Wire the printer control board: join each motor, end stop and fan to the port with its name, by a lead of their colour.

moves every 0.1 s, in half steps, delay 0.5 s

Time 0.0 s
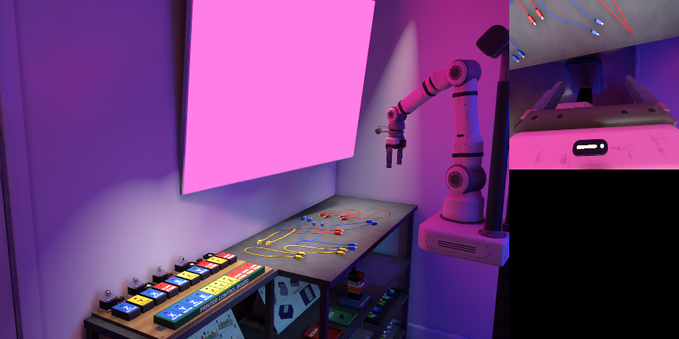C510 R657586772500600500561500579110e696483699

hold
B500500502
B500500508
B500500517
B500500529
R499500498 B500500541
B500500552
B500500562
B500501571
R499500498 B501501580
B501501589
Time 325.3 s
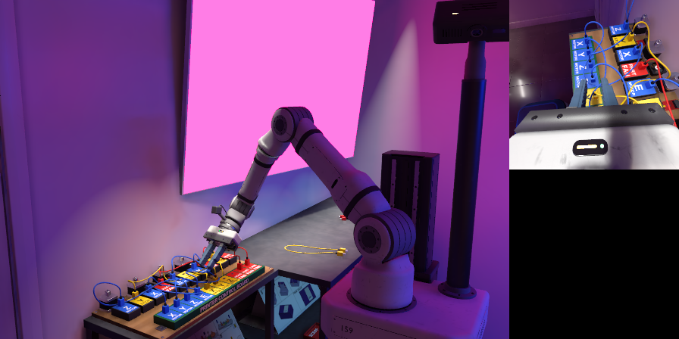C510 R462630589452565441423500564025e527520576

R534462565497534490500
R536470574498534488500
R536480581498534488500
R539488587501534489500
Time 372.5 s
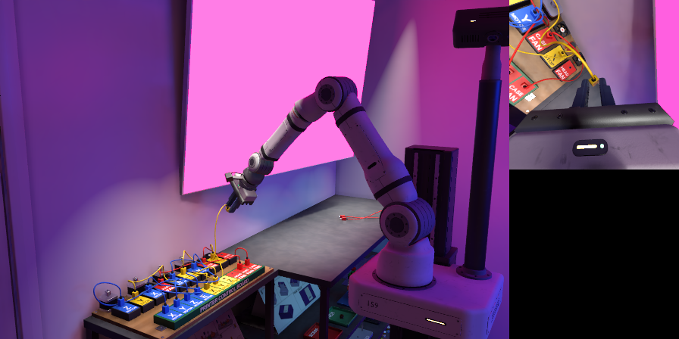C510 R476606658451577541462439570019e557501585

R498490453482526519500
R498496456485524517500
R499498460488520514500
R499502454486522514500
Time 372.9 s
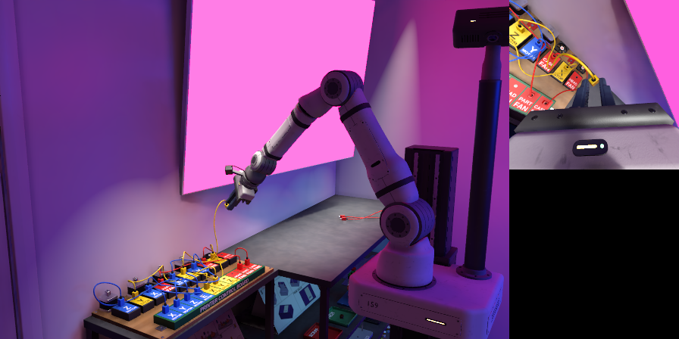C510 R476601650448573544488442581019e560497579

R499504447484526515500
R498506443482528517500
R499510444482528517500
R498514450482530517500
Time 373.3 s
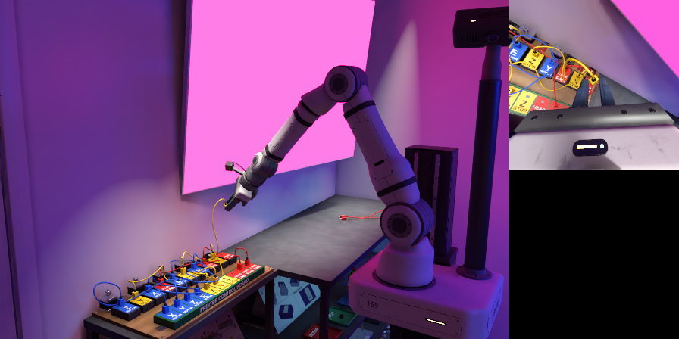C510 R475600641446571546511452587019e562495573

R498518450481530515500
R498524453483530514500
R499530457484532512500
R500536462485534510500
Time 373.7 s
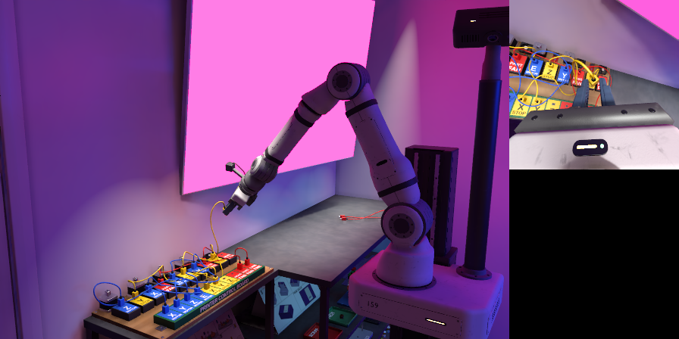C510 R475601629447570549534465587019e562493568

R499542467483534508500
R499548473485534507500
R500556477487534506500
R501560479489536506500
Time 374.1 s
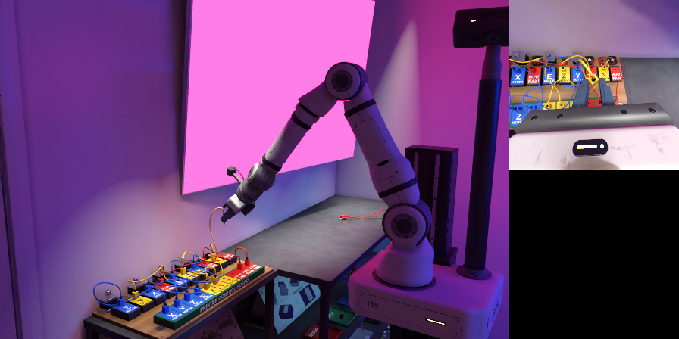C510 R475605619451570552556480580019e560493564

R501566482491536505500
R499584483493530503500
R500596487495524504500
R499584493
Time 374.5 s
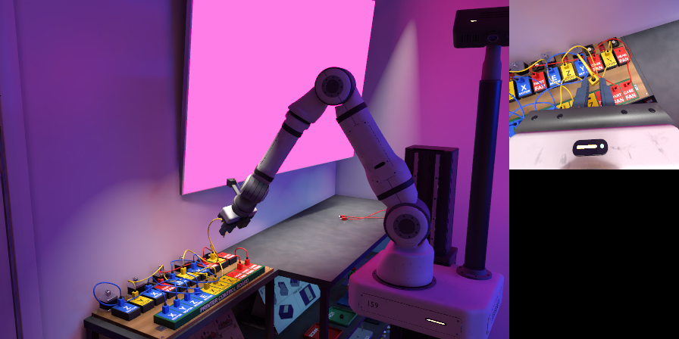C510 R475615612461573555576493564019e552496562

R500562497498504501500
R502532499
hold
hold
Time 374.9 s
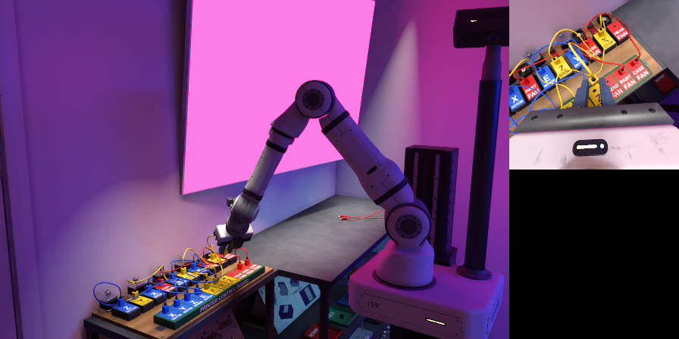C510 R475631608472576559590499544019e539504561

hold
R499508498500502500500
R499518496503506500500
R499518496
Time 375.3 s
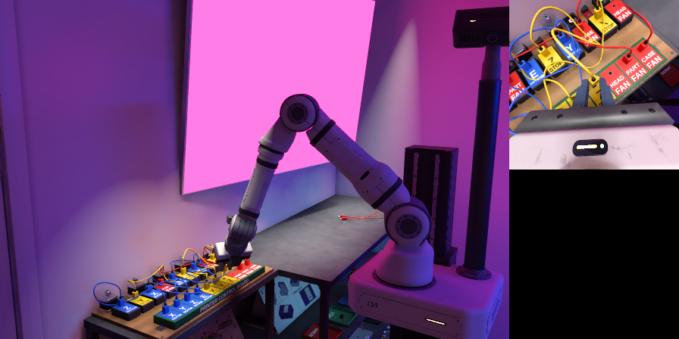C510 R475642608474576559591500541019e529513563

R499512498
R500510500
R500508500
R500504500
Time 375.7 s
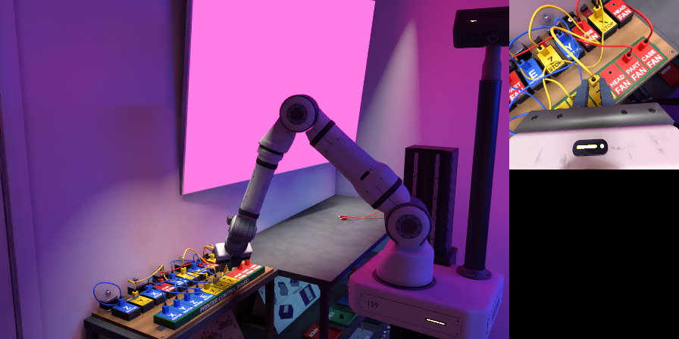C510 R475643607474576560592500539019e529514563

R500502500
hold
hold
R500508500
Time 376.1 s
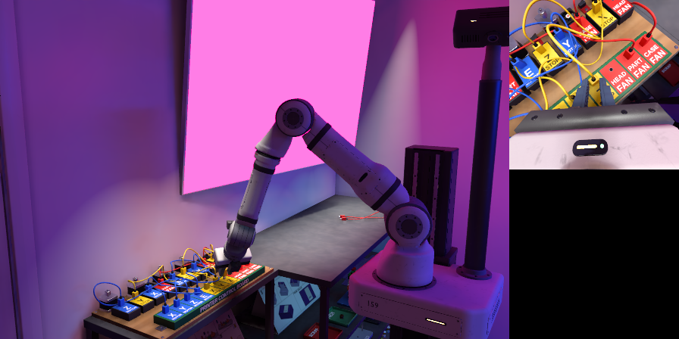C510 R475646607475575561592500538019e526517562

R500514500
R500522500
R500528500
R500528500496500498500
R500526500
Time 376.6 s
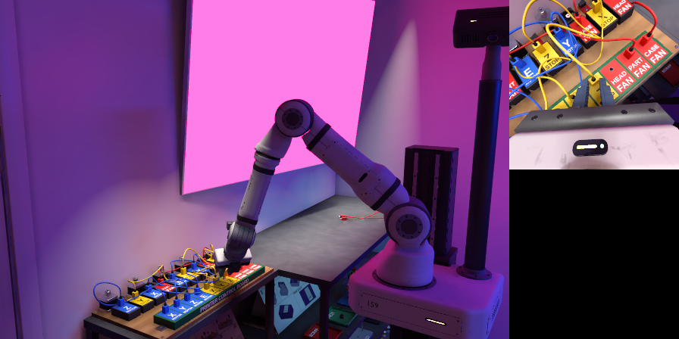C510 R475647607475575561592500538019e526517562

hold
hold
hold
R500510500
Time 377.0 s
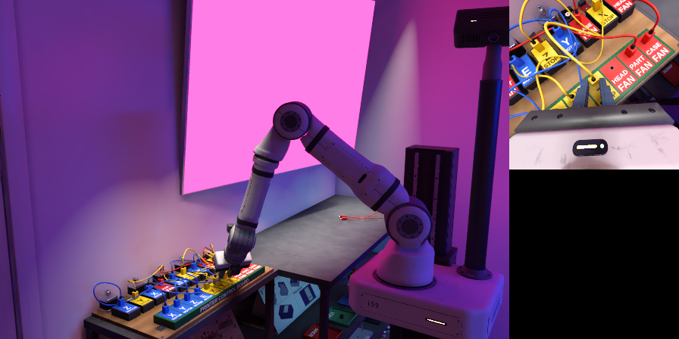C510 R475649607474574562592500538019e524519562

R500500500
R500496500
hold
hold
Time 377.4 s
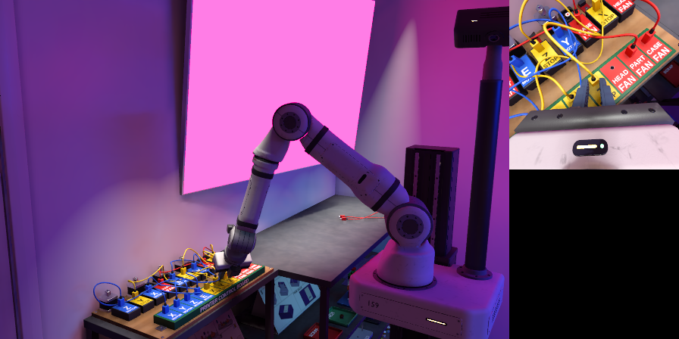C510 R475649607474573563593500538019e524519562

R500500500
hold
hold
hold
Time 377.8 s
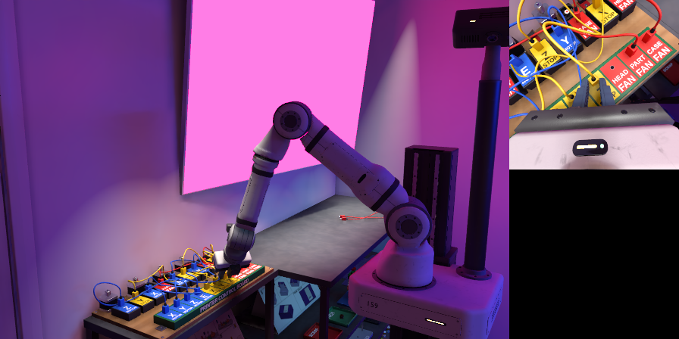C510 R475649607475576560592500538019e525518563

R500500500500500500510
hold
hold
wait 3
R511480488
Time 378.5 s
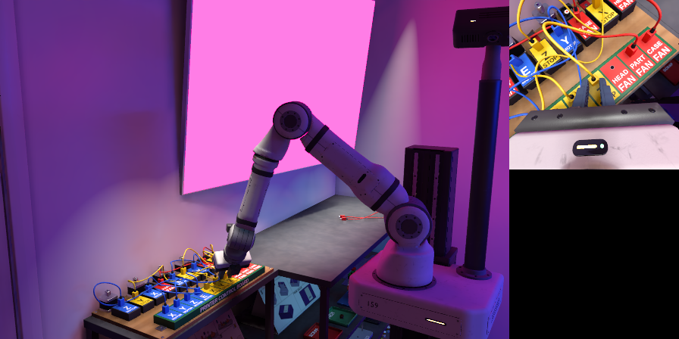C510 R475649607475576561592500538019e525518563

R525456477500498500500
R539436469498498501500
R545428469494502502497
R540440486490506503500
R532458508484510505500
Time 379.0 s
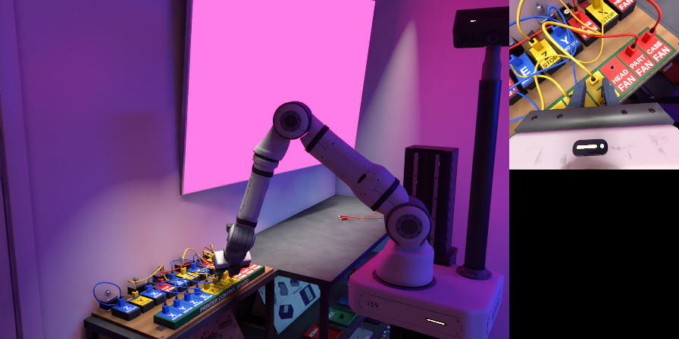C510 R475647606475576560592500538029e526517562

R527472524481514508500
R525476531480518511500
R526480538478520515500
R525482544477520516500
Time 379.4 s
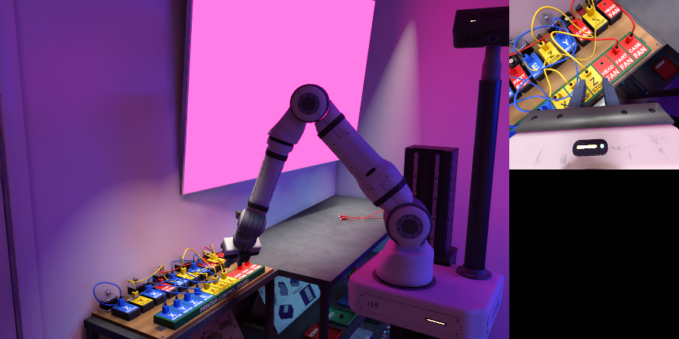C510 R484633601474577558593503537026e539504558

R526484548477522516500
R524486550477522519500
R523488551478522520500
R524492552479524519500
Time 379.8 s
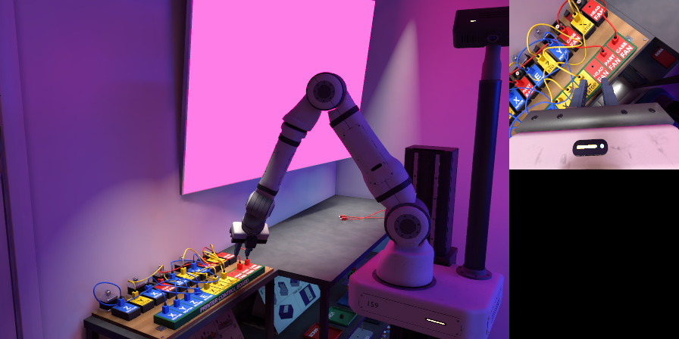C510 R490628607474583549596516524026e549498563

R522492554479524519500
R521494555478522520500
R522496557478522520500
R522498557478522517500
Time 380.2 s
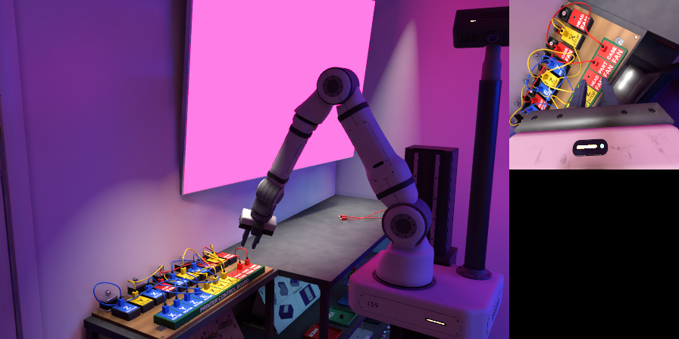C510 R494625616470587540595530507026e555496568

R521498558478522517500
R520498561477522519500
R521498562477522519500
R523498564477520519500
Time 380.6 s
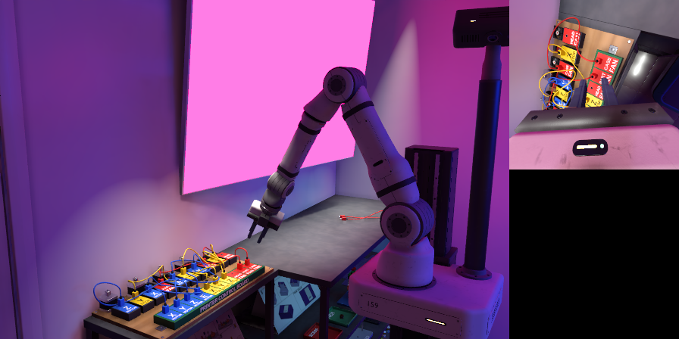C510 R499624628463588531589542485026e561495575

R523498564477520519500
R522498567475520520500
R524500568474518518500
R525500572474516518500
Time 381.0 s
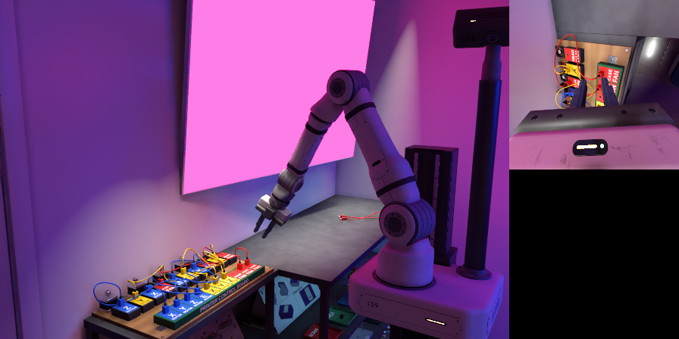C510 R504624640456587522578550463026e565497584

R526498574474516518500
R528498577471514518500
R528498583470512517500
R530500589470510517500
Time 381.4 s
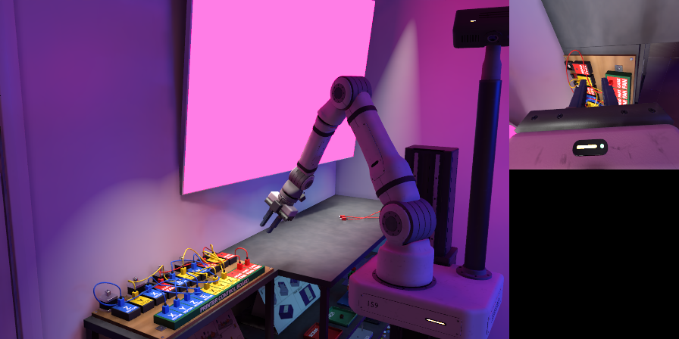C510 R509624654446583514564551442026e569501594

R530498589471508515500
R531498587472506512500
R529498582476502509500
R526500574482500507500
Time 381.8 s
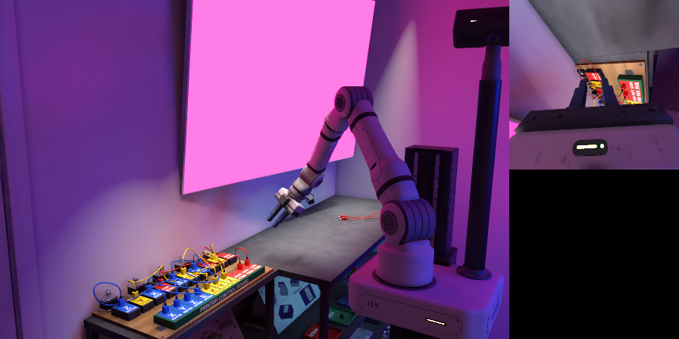C510 R515623671436577503550544426026e574508607

R519500556485500504500
R514500537491500502500
R507498518
R501498504500500500500
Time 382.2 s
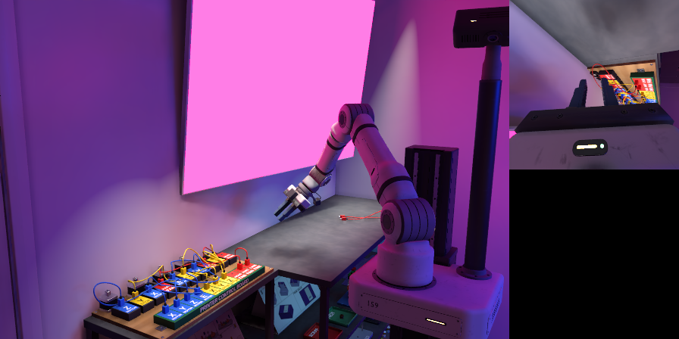C510 R522623690429569491542531415026e579522623

hold
hold
hold
hold
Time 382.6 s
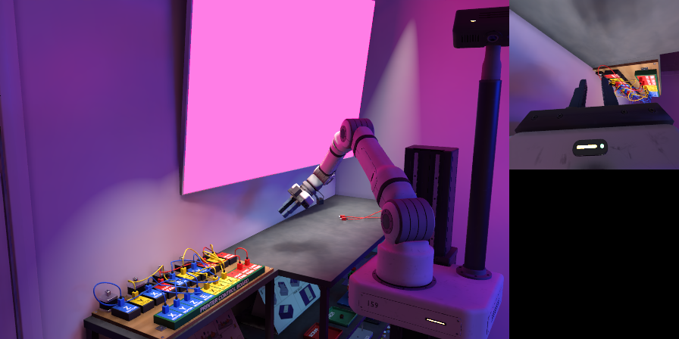C510 R526623701427566484541524412026e583535632

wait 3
B499500500
B496500499
R500498500 B492500497
B487500496
B483500493
B479500490
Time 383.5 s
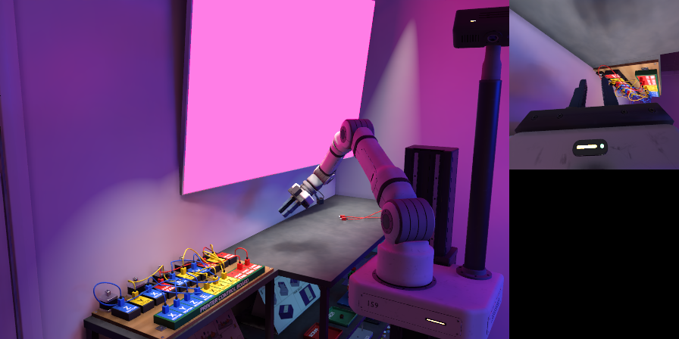C510 R526623701427567484541524412026e583535632

B475501488
B471501487
B468502487
B464502487
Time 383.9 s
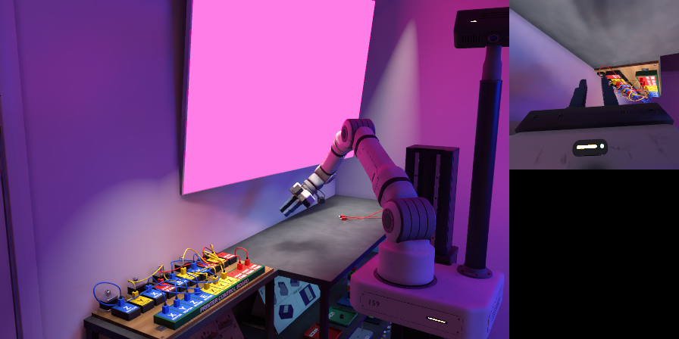C510 R528623703427567484541524412026e585535635

B461503488
B459503489
B457504490
B455504493
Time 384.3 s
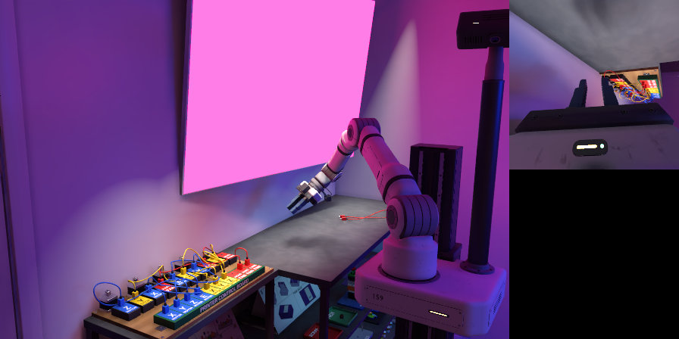C510 R539623716427567486539524411026e595535647

B454504495
B453505496
B452505496
B452505497
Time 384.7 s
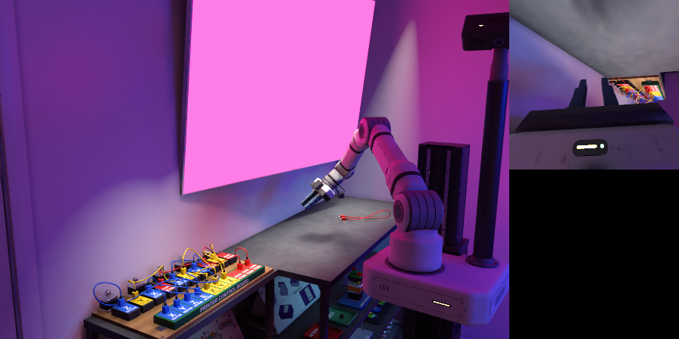C510 R554623731426567489535524410026e605535659

B453505497
B453506498
B454506500
B455506501
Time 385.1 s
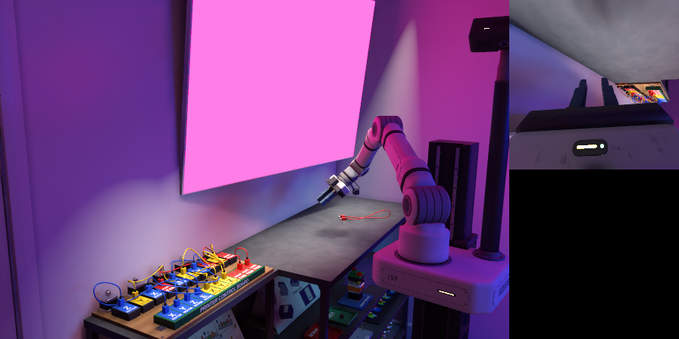C510 R573623750426567493531524408026e621535675

B458507502
B460507503
B462507505
B465508507
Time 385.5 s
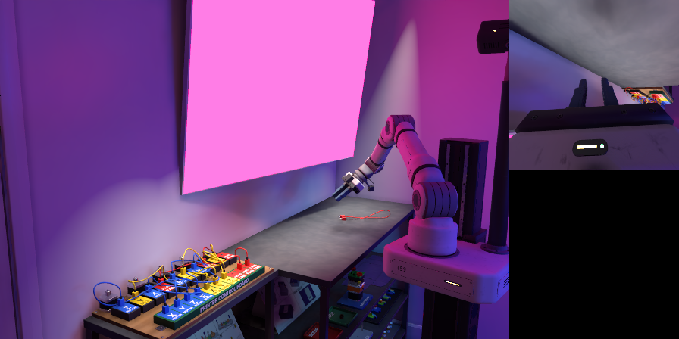C510 R593623768425567496526524407026e638535691

B469508507
B473508508
B476509510
B480509511
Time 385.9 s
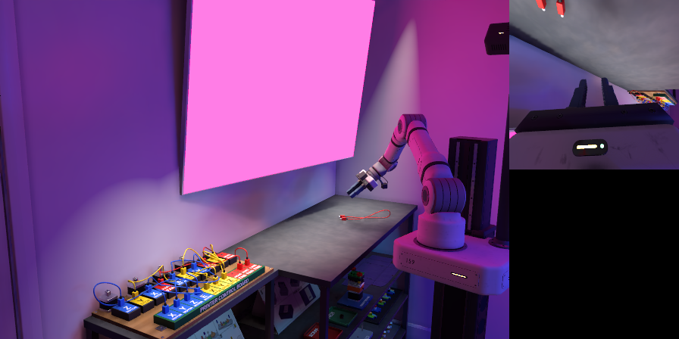C510 R612623784425567499523524406026e654535705

B484509512
B488509512
B492509512
hold
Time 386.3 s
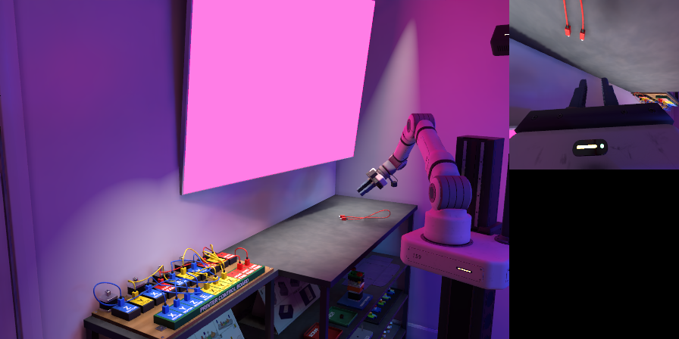C510 R626623795425566501520524405026e665535714

hold
hold
hold
hold
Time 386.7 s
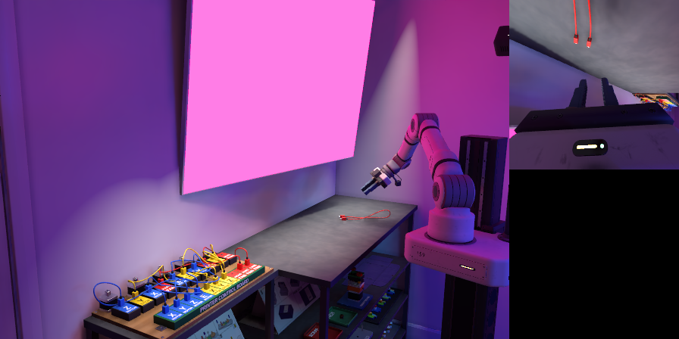C510 R631623799425567502520524405026e670535719

hold
hold
hold
R491514507494506505500 B500500500
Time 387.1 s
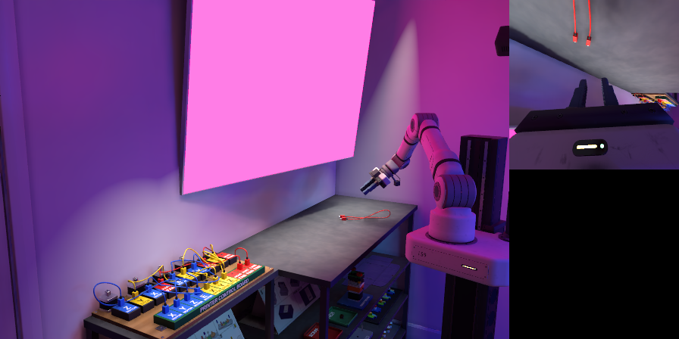C510 R629623798425567501521524405026e669535719

R481530515487510510500
R472548522481516515500
R470556529478518520500
R471554528479518519500
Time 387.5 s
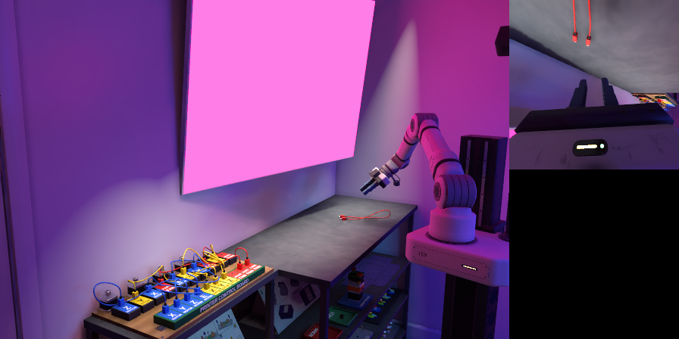C510 R629623798425567500521524405026e669535719

R473548524482516517500
R475550520486514514500
R479558519487512513500
R486560514492508509500
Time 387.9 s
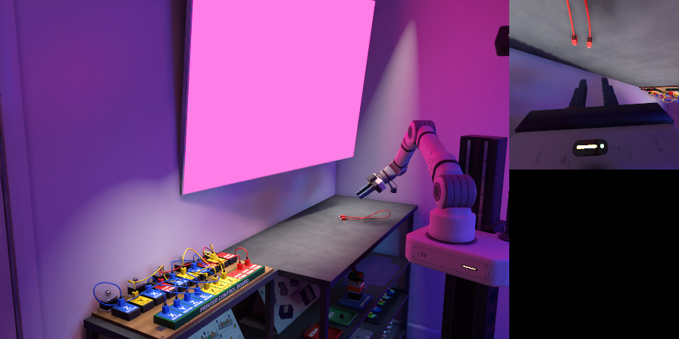C510 R624630802420560501511515402026e668542722

R494552505
R497530500
R500510500500500500500
R500500500
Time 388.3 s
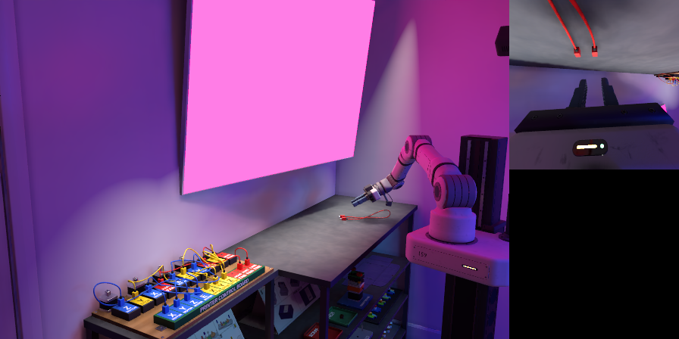C510 R619642807414550503499503400026e668558728

hold
R498500497
R487508490499498496500
R475518484499496493500
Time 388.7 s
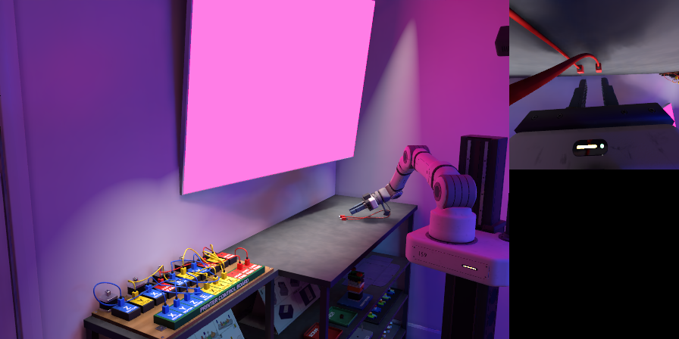C510 R618651809412548504496500400026e667569730

R467522488501496492500
R469524494499498493500
R475522497
R482520499
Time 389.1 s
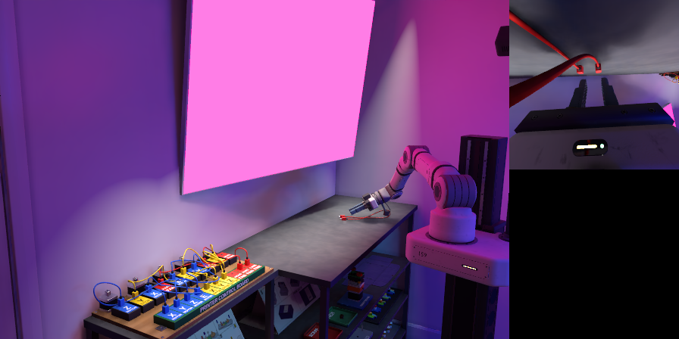C510 R617651808412548503496500400026e667569730

R490510500
hold
hold
hold
